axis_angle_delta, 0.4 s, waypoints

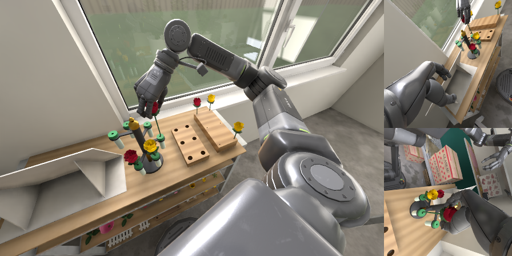R 414 -138 314, 30 12 -95, -43 90 -2, 39, tips 15 19 124, 23 72 125, 7 73 125, -10 41 61, -21 41 55. L 313 298 403, 0 0 -100, -71 71 0, 46, tips 15 -16 124, 24 -77 125, 6 -78 125, -10 -40 66, -21 -39 59. Base. Head -35 46. Camera 57 -45 590, 56 -40 -73, -58 -82 0

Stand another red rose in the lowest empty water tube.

right position: -0.6 0.1 -0.2; rotation: 0.01 -0.52 0.85 10.2; gripper: 2.4; thumb: 0.0 0.4 0.0; index: 0.0 -0.1 0.0; middle: 0.0 -0.2 0.0; ring: 0.0 0.0 0.0; little: 0.1 0.0 0.0
left position: 0.0 0.0 -0.1; rotation: 0.97 0.17 0.18 0.1; gripper: 4.7; thumb: 0.0 0.0 0.0; index: 0.0 0.0 0.0; middle: 0.0 0.0 0.0; ring: 0.0 0.0 0.0; little: 0.0 0.0 0.0
base: 0.0 0.0 0.0
